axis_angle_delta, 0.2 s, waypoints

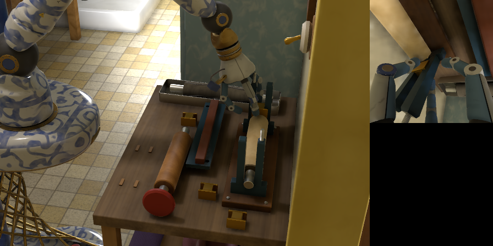R 612 145 95, 37 0 -93, -47 86 -19, 48, tips 0 -33 147, 26 15 146, -29 17 147. Base. Camera 726 -1081 840, -19 82 -55, 97 22 0

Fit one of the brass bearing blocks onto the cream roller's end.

position: 0.0 0.0 0.2; rotation: -0.15 0.99 0.01 0.1; gripper: 5.0; thumb: 0.0 -0.1 0.0; index: 0.2 0.1 0.1; middle: 0.0 0.0 -0.1
